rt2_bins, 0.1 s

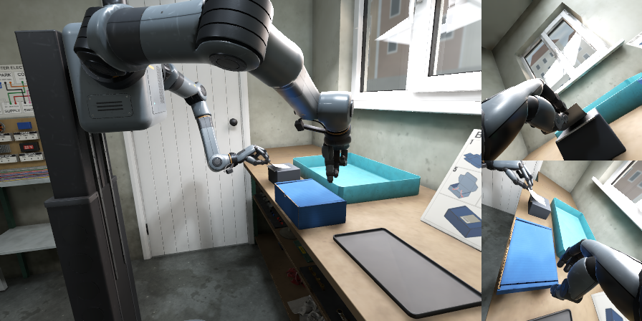R 605 -95 961, -1 -3 -100, 50 87 -3, 36, tips 17 20 124, 26 73 124, 6 73 124, -13 40 66. L 502 325 912, 85 10 -52, -51 -7 -85, 0, tips 17 -41 122, 24 -52 125, 6 -51 124, -13 -41 58. Base. Camera 274 -785 1192, 10 97 -23, 99 -12 -6

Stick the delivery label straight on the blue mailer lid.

0 128 128 128 128 128 128 159 128 128 128 128 128 128 128 128 128 128 128 128 127 127 141 128 128 128 255 128 128 128 128 128 128 128 128 128 128 127 127 128 128 128
